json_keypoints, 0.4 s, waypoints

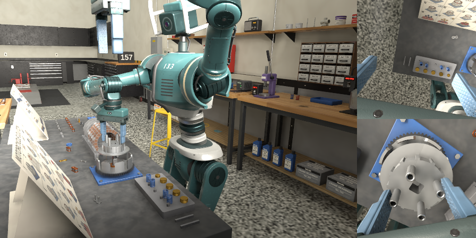R 329 -2 1023, 1 -1 -100, 71 -70 1, 70. L 435 409 1360, 0 0 -100, 0 -100 0, 110. Base. Camera 597 1036 1355, -46 -86 -23, -88 47 1
{"right": {"points": [327.1, -1.0, 1142.6, 296.5, 29.7, 1022.0, 360.6, -33.6, 1023.3]}, "left": {"points": [434.7, 408.7, 1480.1, 434.7, 343.7, 1360.1, 434.6, 473.7, 1360.1]}, "base": [0.0, 0.0, 0.000]}

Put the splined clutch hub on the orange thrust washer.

{"right": {"points": [325.7, 0.2, 1136.6, 297.9, 28.1, 1016.4, 354.9, -28.3, 1016.9]}, "left": {"points": [434.7, 407.9, 1480.5, 434.7, 342.9, 1360.5, 434.7, 472.9, 1360.5]}, "base": [-0.1, 0.0, 0.000]}
